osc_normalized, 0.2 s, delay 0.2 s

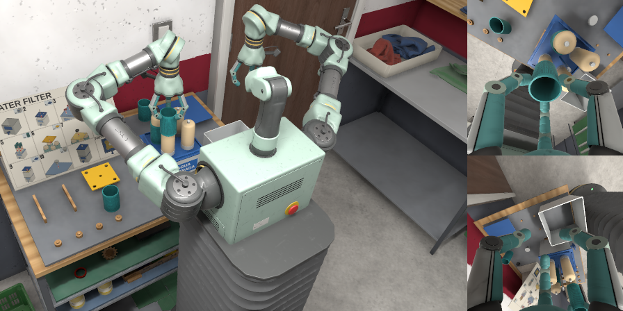R 450 -286 1158, 0 0 -100, -64 77 0, 54, tips 0 -35 147, 30 17 146, -30 17 146. L 436 37 1146, 0 0 -100, 88 -47 0, 48, tips 0 32 146, 28 -16 146, -27 -16 146. Base. Camera -574 601 2065, 56 -47 -68, -56 -82 11

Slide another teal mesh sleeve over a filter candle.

[0.000, 0.000, 0.000, 0.000, 0.000, 0.000, 0.24, 0.000, 0.000, 0.000, 0.000, 0.000, 0.000, 0.000, 0.000, 0.000, 0.004, 0.003, -0.180, 0.000, 0.000, 0.000, 0.53, 0.000, 0.000, 0.000, 0.000, 0.000, 0.000, 0.000, 0.000, 0.000, 0.000, 0.000, 0.000]
